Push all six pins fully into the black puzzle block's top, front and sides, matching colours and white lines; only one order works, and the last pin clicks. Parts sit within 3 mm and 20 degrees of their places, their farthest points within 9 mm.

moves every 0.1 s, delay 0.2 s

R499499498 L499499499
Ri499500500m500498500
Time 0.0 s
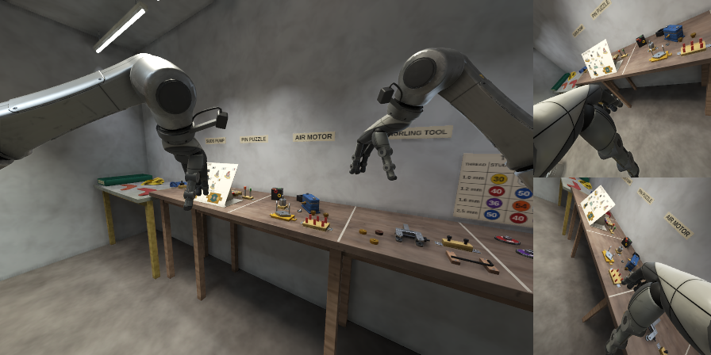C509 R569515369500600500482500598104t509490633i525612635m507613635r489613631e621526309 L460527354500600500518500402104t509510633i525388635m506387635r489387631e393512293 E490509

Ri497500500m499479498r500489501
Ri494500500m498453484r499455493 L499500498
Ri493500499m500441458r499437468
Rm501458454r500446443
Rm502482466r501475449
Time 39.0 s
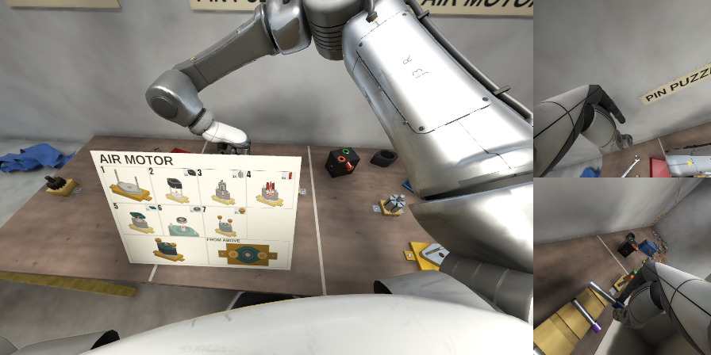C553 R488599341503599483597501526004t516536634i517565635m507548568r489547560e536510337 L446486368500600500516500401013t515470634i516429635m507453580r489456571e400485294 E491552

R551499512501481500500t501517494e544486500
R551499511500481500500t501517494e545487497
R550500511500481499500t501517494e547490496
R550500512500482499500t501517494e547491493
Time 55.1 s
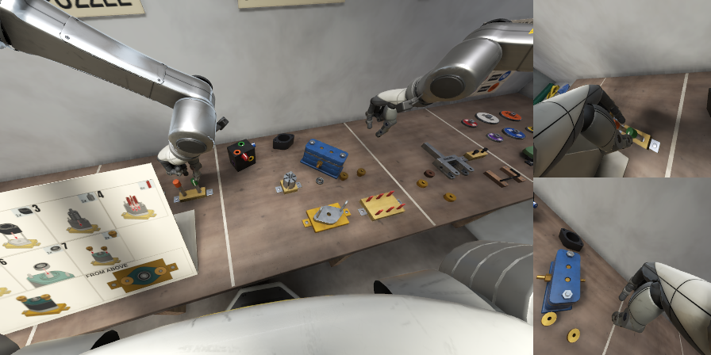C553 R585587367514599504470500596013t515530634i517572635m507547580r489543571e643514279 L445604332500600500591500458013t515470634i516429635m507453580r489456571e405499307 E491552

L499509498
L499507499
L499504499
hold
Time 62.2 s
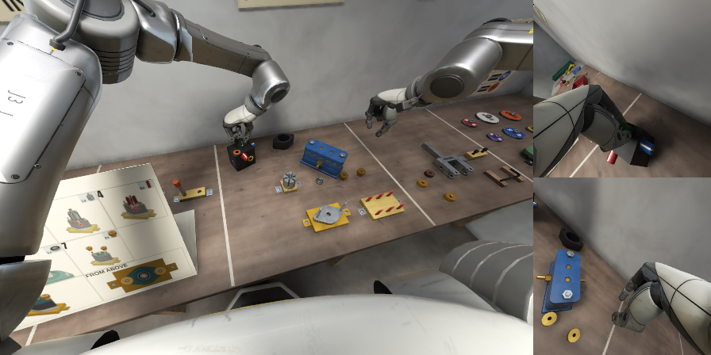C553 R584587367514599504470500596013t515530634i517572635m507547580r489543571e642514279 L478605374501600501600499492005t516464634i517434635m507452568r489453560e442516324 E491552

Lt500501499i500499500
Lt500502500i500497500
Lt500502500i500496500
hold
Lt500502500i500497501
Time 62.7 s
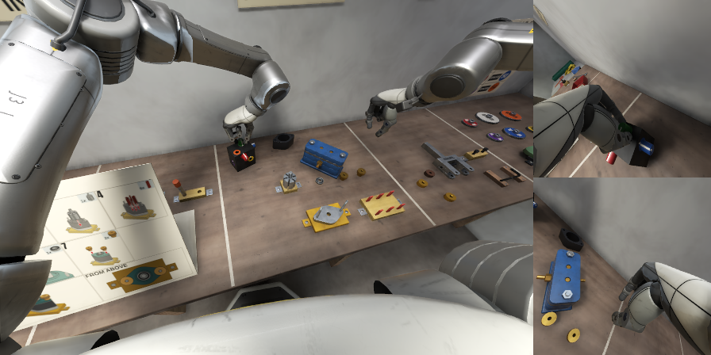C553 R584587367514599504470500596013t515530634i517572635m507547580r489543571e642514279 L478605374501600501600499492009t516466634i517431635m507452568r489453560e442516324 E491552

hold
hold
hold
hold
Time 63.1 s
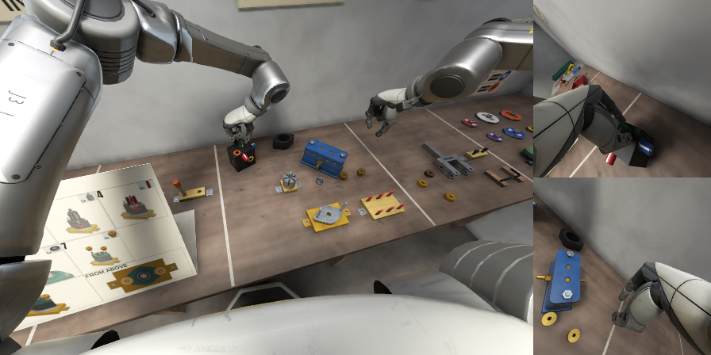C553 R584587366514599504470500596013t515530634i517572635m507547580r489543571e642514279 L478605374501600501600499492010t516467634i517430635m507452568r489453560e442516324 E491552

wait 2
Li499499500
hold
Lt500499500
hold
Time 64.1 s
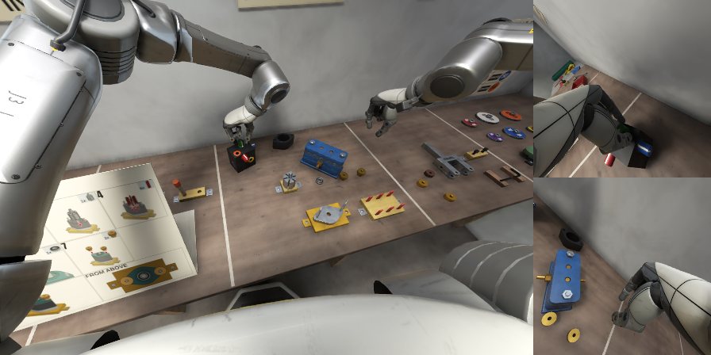C553 R584587367514599504470500596013t515530634i517572635m507547580r489543571e642514279 L478605373501600501600499492010t516467634i516429635m507452568r489453560e442516324 E491552

Li501501500
Li500502500
hold
hold
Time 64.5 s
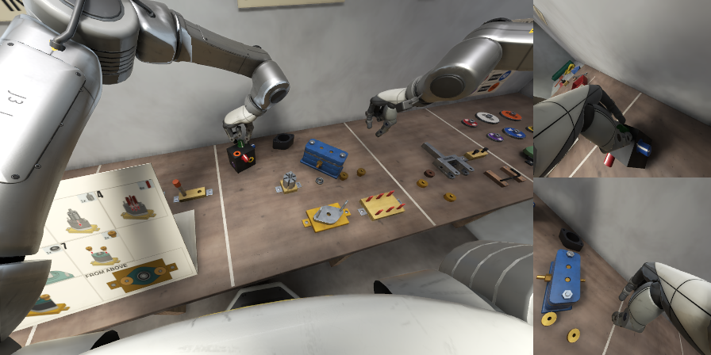C553 R584587367514599504470500596013t515530634i517572635m507547580r489543571e642514279 L478605374501600501600499492009t516466634i517430635m507452568r489453560e442516324 E491552

Lt500502500
hold
Lt500503500
hold
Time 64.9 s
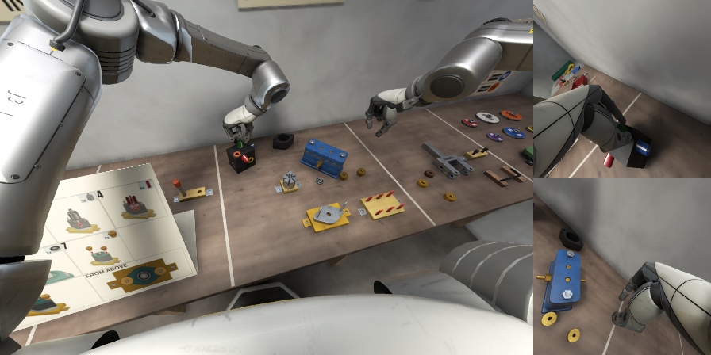C553 R584587367514599504470500596013t515530634i517572635m507547580r489543571e642514279 L478605374501600501600499492008t516465634i517431635m507452568r489453560e442516324 E491552

hold
hold
Lt500503501
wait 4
Lt500503501
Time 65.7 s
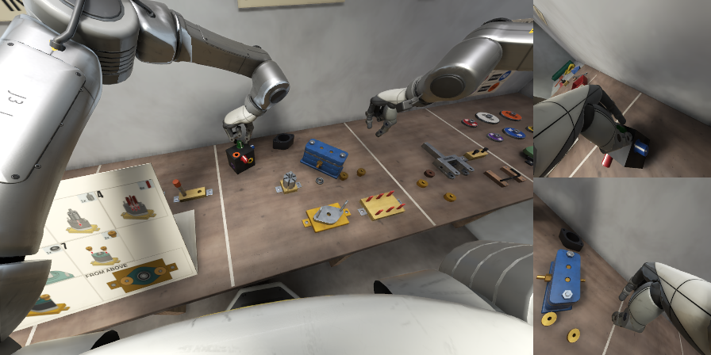C553 R584587366514599504470500596013t515530634i517572635m507547580r489543571e642514279 L478605374501600501600499492009t516467634i517431635m507452568r489453560e442516324 E491552

hold
hold
hold
hold
Lt500502500
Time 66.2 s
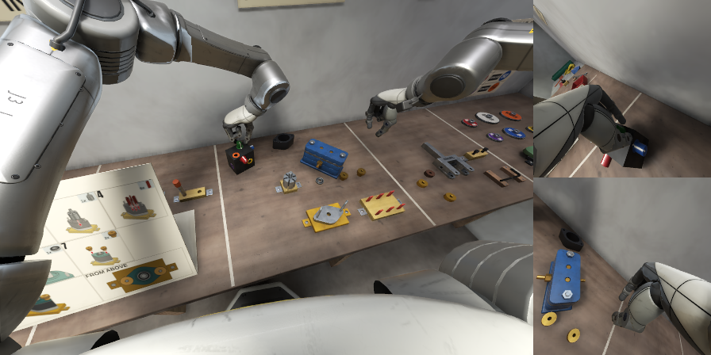C553 R584587367514599504470500596013t515530634i517572635m507547580r489543571e642514279 L478605374501600501600499492010t516467634i517431635m507452568r489453560e442516324 E491552

hold
hold
hold
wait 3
Lt500501500
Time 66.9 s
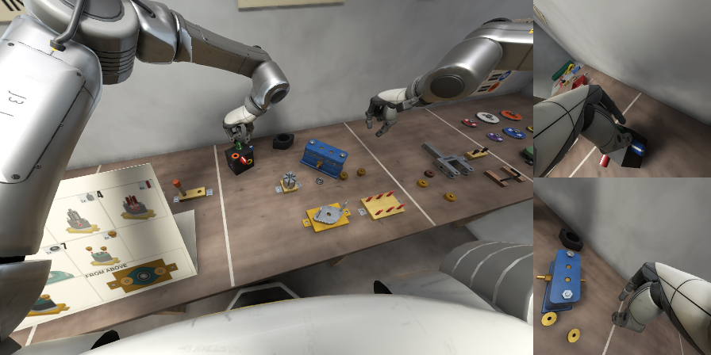C553 R584587366514599504470500596013t515530634i517572635m507547580r489543571e642514279 L478606374501600501600499492010t516468634i517431635m507452568r489453560e442517323 E491552

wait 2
L499495499
L499489499
L498476498t500501500i500499500m500500502r500502504
L493467495500499499500m500501508r500503507
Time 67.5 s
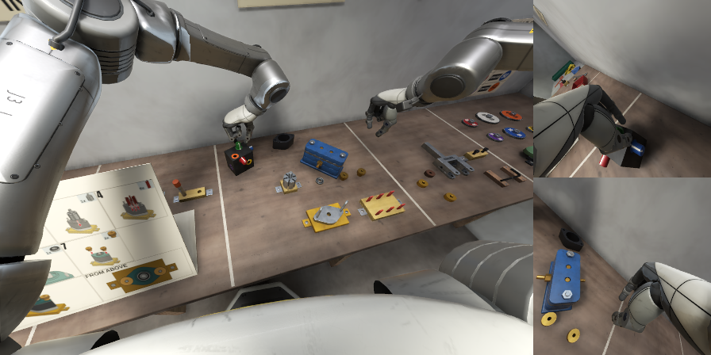C553 R584587366514599504470500596013t515530634i517572635m507547580r489543571e642514279 L477604373501600501600499492011t516468634i517431635m507452568r489453560e442515323 E491552

L478474485499498498500t500501500i500498500m500500506r500503507
L462487475499497497500i499499500m500500504r500501506
L453496471499496496500m500502504r500500505
L452499471499496496500m500502504
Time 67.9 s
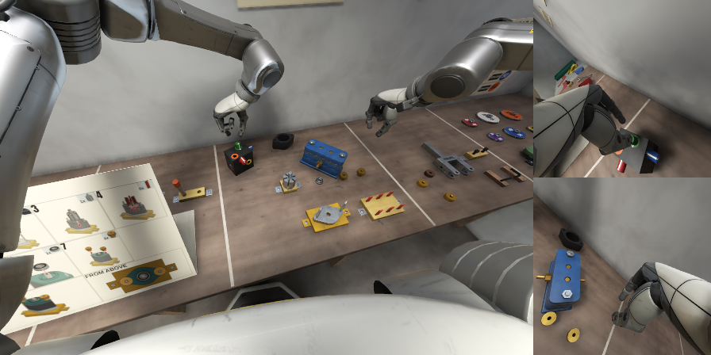C553 R584587366514599504470500596013t515530634i517572635m507547580r489543571e642514279 L469594368503600501600497495012t515469634i517429635m507452574r489457568e431507319 E491552

L453500470498496496500m499500505
L453500469498496497500m499500502e454492480
L452500469498495497500m500499502e455492477
L453499470498495496500
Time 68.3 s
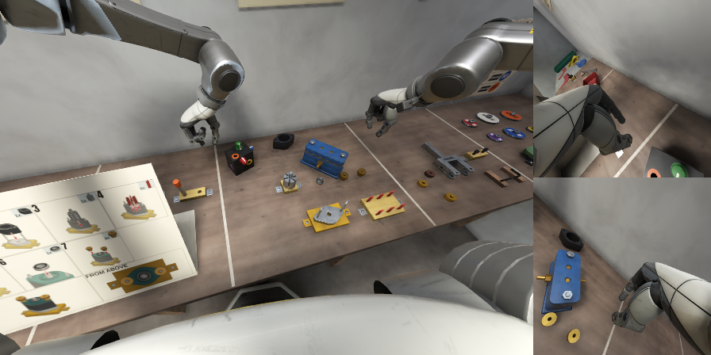C553 R585587366514599504470500596013t515530634i517572635m507547580r489543571e643514279 L450594355509600500600491500012t515469634i516429635m507454579r489457571e409502311 E491552

L452500470498496496500
L452501470498496497500
L453500470499496497500
L453500470499496496500
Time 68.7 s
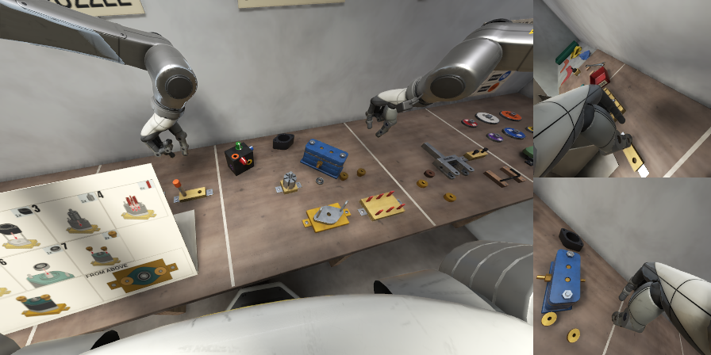C553 R585587366514599504470500596013t515530634i517572635m507547580r489543571e643514279 L430594343515599499599485507012t515469634i516429635m507453580r489457571e389500298 E491552

L453500470498496497500e462502460
L454499470498496497500e466503458
L454499470499496497500e467505455
L454500470499496497500e468508452
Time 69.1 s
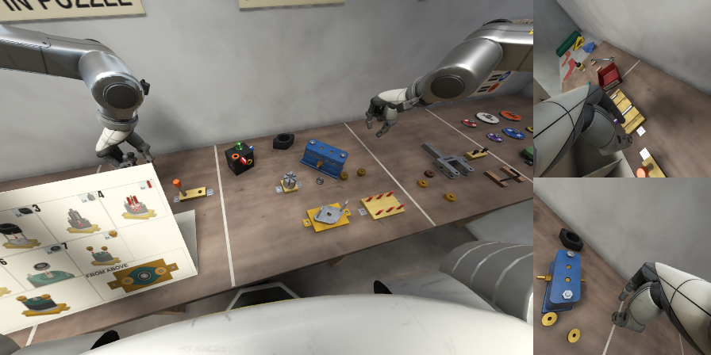C553 R585587367514599504470500596013t515530634i517572635m507547580r489543571e643514279 L411594330521598499597479513012t515469634i516429635m507453580r489457571e371501279 E491552

L454500470499496496500e472510451
L454501471498496496500
L455506472499496497500
L458513473499496497500
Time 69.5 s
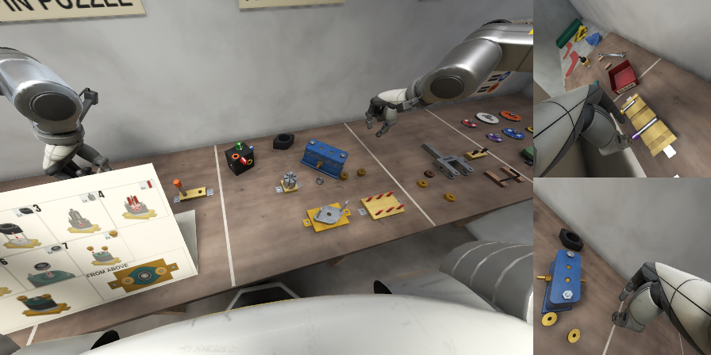C553 R585587367514599504470500596013t515530634i517572635m507547580r489543571e643514280 L391594318527596499595474519012t515469634i516429635m507453580r489457571e359506257 E491552

L467525478499496497500
L479534486499497498500
L490531493500498499500
L497521498
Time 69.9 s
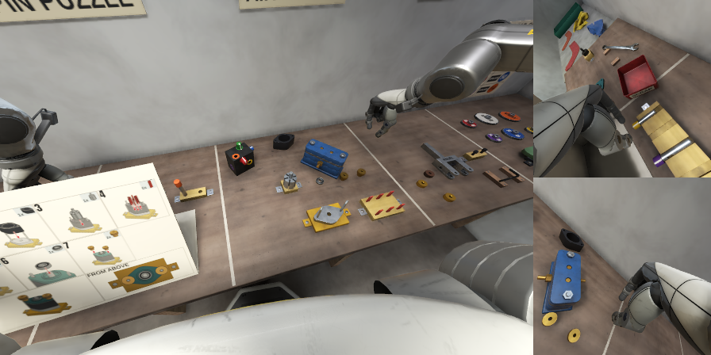C552 R585587367514599504470500596013t515530634i517572635m507547580r489543571e643514280 L377604309532595499592469524012t515469634i516429635m507453580r489457571e353513244 E491552

L500510499
hold
hold
hold
